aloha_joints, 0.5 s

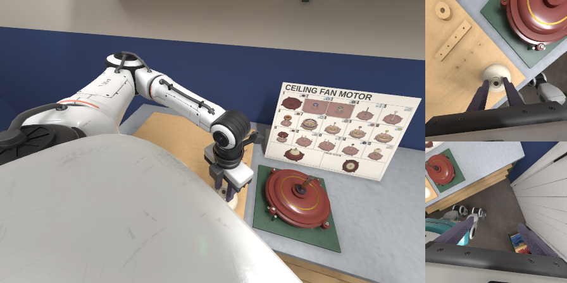R joints 18 132 14 105 -40 107 -159, 272 -379 430, 0 0 -100, 0 -100 0, 128. L joints 84 60 -97 138 78 -84 77, 300 213 65, 0 0 -100, -3 -100 0, 42. Torso joints 357. Base. Head 49 46. Camera 123 61 527, 45 53 -72, 76 -65 0
[1.461, 1.051, -1.697, 2.404, 1.366, -1.463, 1.337, 0.33, 0.315, 2.300, 0.238, 1.832, -0.699, 1.863, -2.775, 1.00, 0.357, 0.000, 0.000, 0.000, 0.860, 0.801]

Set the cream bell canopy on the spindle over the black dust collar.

[1.491, 1.046, -1.666, 2.408, 1.418, -1.491, 1.338, 0.00, 0.315, 2.299, 0.238, 1.832, -0.699, 1.863, -2.775, 1.00, 0.357, 0.000, 0.000, 0.000, 0.858, 0.801]
